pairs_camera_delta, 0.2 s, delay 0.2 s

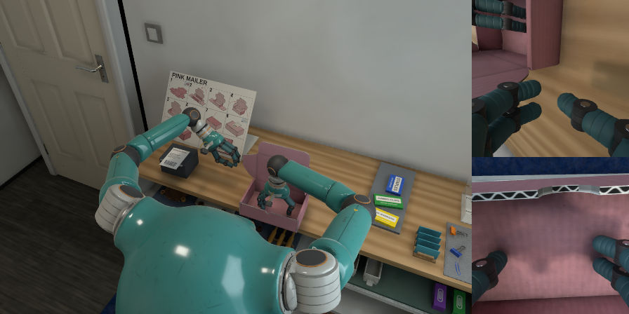R 147 187 1391, 5 68 73, -92 -26 30, 78, tips 0 -49 146, 12 46 145, -12 47 147. L -12 23 1446, 65 72 24, -64 35 69, 14, tips 0 15 144, 12 -16 145, -12 -15 145. Base. Camera 1890, -1 -76 -65

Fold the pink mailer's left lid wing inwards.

R: position x=+2 y=+10 z=+6 rotation rx=-0.5 ry=+0.5 rz=-0.4 grip=+3 thumb thumb_x=+0 thumb_y=+0 thumb_z=+0 index index_x=+0 index_y=+4 index_z=+2 middle middle_x=+0 middle_y=+0 middle_z=+0 | L: position x=+3 y=-3 z=+6 rotation rx=+0.1 ry=-0.4 rz=+0.1 grip=+7 thumb thumb_x=+0 thumb_y=+5 thumb_z=+2 index index_x=+0 index_y=-2 index_z=+1 middle middle_x=+0 middle_y=-3 middle_z=+1 | base forward=+0 left=+0 turn_left=+0.0
